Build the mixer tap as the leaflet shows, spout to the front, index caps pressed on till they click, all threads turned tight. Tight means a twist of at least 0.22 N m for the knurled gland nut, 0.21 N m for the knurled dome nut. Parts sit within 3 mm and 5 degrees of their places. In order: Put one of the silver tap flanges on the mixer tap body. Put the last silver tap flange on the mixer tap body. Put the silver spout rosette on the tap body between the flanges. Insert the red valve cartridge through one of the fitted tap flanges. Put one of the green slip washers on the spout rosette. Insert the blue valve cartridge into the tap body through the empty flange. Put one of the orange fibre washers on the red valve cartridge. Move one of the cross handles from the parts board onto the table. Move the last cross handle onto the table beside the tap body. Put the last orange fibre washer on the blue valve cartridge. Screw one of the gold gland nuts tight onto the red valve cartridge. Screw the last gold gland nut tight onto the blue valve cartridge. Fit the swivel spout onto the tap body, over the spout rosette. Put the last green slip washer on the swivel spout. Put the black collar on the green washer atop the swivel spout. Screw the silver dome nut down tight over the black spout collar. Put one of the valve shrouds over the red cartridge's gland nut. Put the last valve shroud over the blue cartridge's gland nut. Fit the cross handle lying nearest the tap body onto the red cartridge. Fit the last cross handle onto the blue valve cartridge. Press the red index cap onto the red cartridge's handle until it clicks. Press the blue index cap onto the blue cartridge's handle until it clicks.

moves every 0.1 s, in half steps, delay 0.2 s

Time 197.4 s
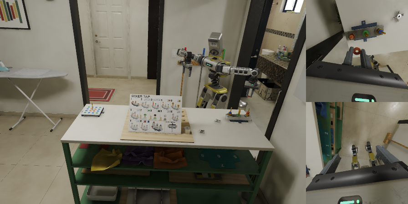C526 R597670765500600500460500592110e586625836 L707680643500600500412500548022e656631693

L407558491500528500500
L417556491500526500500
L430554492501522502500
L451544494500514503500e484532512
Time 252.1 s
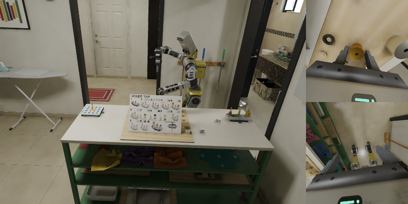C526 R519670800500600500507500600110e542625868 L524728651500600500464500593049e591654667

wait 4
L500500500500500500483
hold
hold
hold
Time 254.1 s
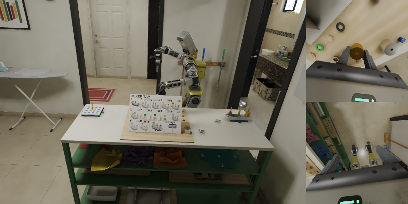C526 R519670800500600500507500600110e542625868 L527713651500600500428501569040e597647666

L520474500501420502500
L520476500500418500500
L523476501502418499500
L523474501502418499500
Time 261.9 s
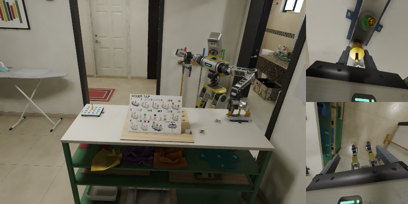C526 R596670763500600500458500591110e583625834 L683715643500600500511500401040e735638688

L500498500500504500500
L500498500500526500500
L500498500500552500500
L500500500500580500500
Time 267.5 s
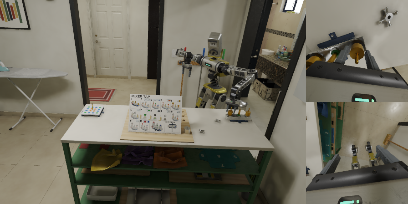C526 R596670763500600500458500591110e583625834 L683715642500600500403500524050e735639688

L500500500500384500500
L500500500500384500500
L500500500500386500500
L500500500500386500500
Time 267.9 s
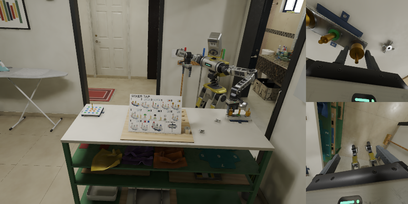C526 R596670763500600500458500591110e583625834 L683715643500600501419500442050e734639688

L500500500500388500500
L500500500500406500500
L500498500500430500500
L500498500500462500500
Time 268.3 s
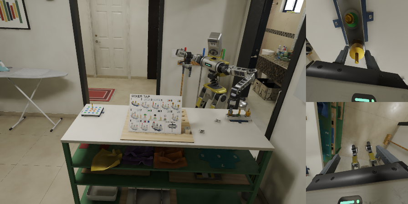C526 R596670763500600500458500591110e583625834 L683715643500600501474501403050e734638688

hold
L500500500499498498500
hold
hold
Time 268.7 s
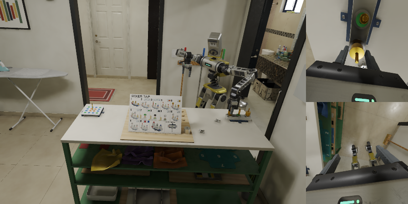C526 R596670763500600500458500591110e583625834 L683715642500600500492500400050e734638688

L500502500500500500482
hold
L500500500
hold
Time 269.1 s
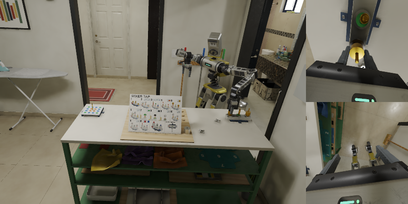C526 R596670763500600500458500591110e583625834 L683715643500600500492500400040e734638688

L500500500500506500500
L500500500500528500500
L500500500500554500500
L500500500500582500500
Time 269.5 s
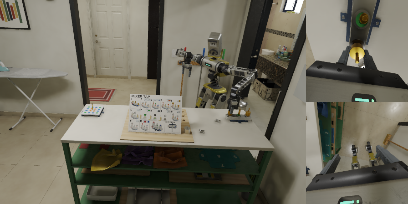C526 R596670763500600500458500591110e583625834 L683715643500600500477500403040e734638688

L500500500501604502500
L500500500501614502500
L500500500500614500500
L500500500500614500500
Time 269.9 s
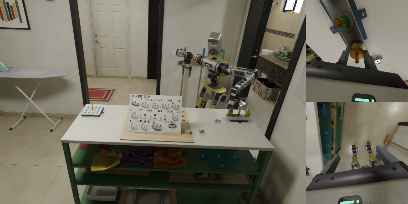C526 R596670763500600500458500591110e583625834 L683715643500600500416500446040e734638688

L500500500500616500500
L500500500500616500500
L500500500500616500500
L500500500500616500500
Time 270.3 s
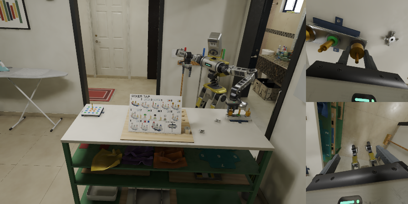C526 R596670763500600500458500591110e583625834 L683715643500600500404500529040e734638688

L500500500500614500500e502510499
L500500500500614500500
L500500500500616500500
L500500500500616500500
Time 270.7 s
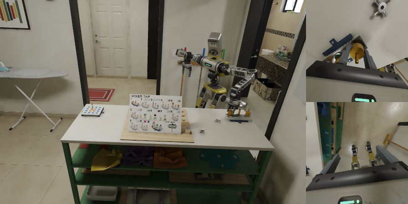C526 R596670763500600500458500591110e583625834 L683715643500600500460500592040e735639688

L500500500500616500500
L500500500500614500500
L500500500500614500500
L500500500500616500500
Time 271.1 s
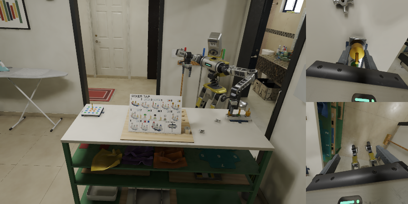C526 R596670763500600500458500591110e583625834 L683715643500600500544500590040e735639688

L500500500500616500500
L500500500500616500500
L500500500500616500500
L500500500500614500500
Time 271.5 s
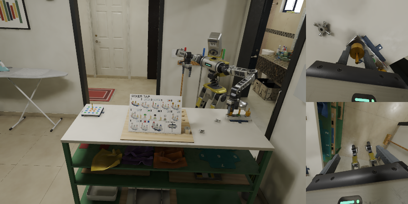C526 R596670763500600500458500591110e583625834 L683715643500600500597500524040e735639688

L500500500500612500500
L500500500500594500500
L500500500500570500500
L500500500500538500500
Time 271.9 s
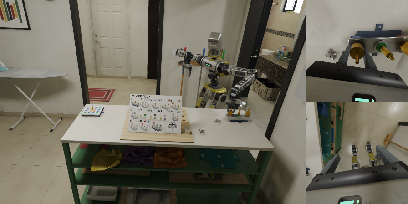C526 R596670763500600500458500591110e583625834 L683716643500600500588500452040e735639688

hold
L500500500500502500500
hold
L500500500500500500510
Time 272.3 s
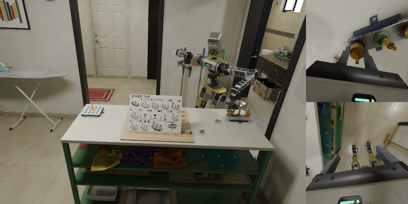C526 R596670763500600500458500591110e583625834 L683716643500600500582500442040e735639688

hold
hold
hold
L500500500500496500500
L500500500500474500500
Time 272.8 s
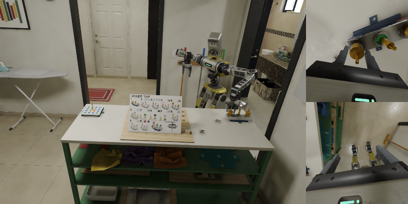C526 R596670763500600500458500591110e583625834 L683716643500600500582500442050e735639688

L500500500500446500500
L500500500500418500500
L500500500500396500500
L500500500500386500500
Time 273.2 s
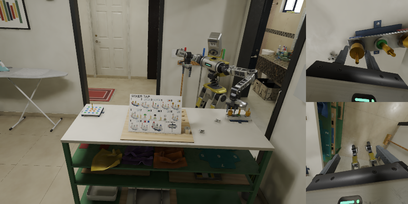C526 R596670763500600500458500591110e583625834 L683716642500600500599500487050e735639688

L500500500500386500500
L500500500500386500500e503508500
L500500500500384500500
L500500500500384500500
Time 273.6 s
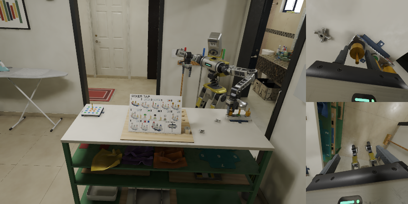C526 R596670763500600500458500591110e583625834 L683716642500600500575500567050e735639688

L501500502502386499500
L500500500500386500500
L500500500500384500500
L500500500500384500500
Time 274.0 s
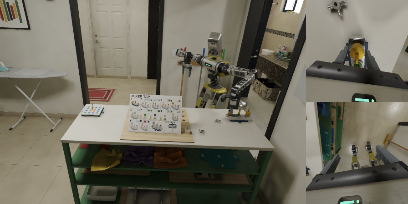C526 R596670763500600500458500591110e583625834 L683716643500600500498500600050e735640688

L500500500500386500500
L500500500500386500500
L500500500500384500500
L500500500500384500500
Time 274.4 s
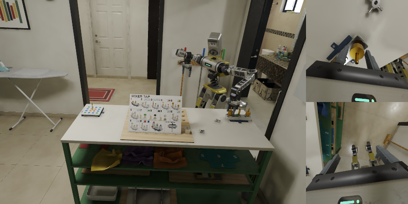C526 R596670763500600500458500591110e583625834 L683716643500600500422500563050e735639688

L500500500500384500500
L500500500500386500500
L500500500500386500500
L500500500500384500500
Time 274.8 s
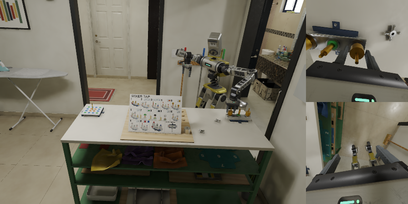C526 R596670763500600500458500591110e583625834 L683716643500600500402500482050e734639688

L500500500500384500500
L500500500500386500500
L500500500500390500500
L500500500500406500500
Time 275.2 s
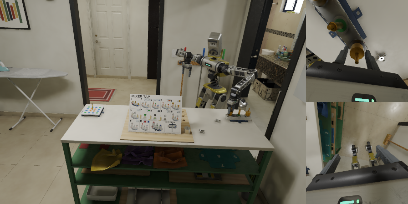C526 R596670763500600500458500591110e583625834 L683716643500600501450500414050e734638688

L500500500500430500500
L500500500500462500500
hold
L500500500500498500500
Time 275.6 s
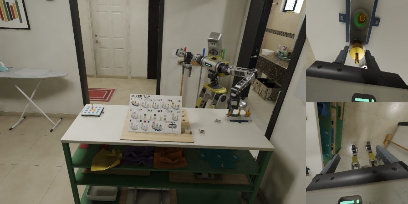C526 R596670763500600500458500591110e583625834 L683716643500600501491501400050e734638688

hold
hold
L500500500500500500482
hold
hold
